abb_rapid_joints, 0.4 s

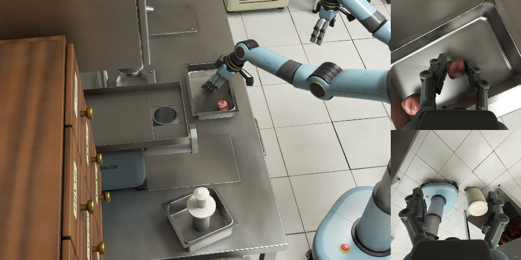R joints 30 0 86 0 -115 0, 516 -241 928, 0 0 -100, 0 -100 0, 104. L joints 52 -7 31 -25 -56 29, 728 215 882, 49 24 -84, 29 -95 -10, 34. Torso joints 534. Camera -97 1392 2333, 39 -51 -76, -79 -61 1
T_ROB_R: MoveAbsJ [29.6,0.0,86.3,0.0,-115.2,0.0], vmax, fine, tool0;
T_ROB_R: g_MoveTo 104.0;
T_ROB_L: MoveAbsJ [51.9,-7.3,31.3,-25.0,-55.8,29.2], vmax, fine, tool0;
T_ROB_L: g_MoveTo 34.1;
Set_torso [533.7];

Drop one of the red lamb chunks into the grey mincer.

T_ROB_R: MoveAbsJ [29.7,-0.1,86.3,-0.1,-115.2,0.0], vmax, fine, tool0;
T_ROB_L: MoveAbsJ [44.4,-6.2,60.4,-20.5,-75.3,18.5], vmax, fine, tool0;
T_ROB_L: g_MoveTo 31.5;
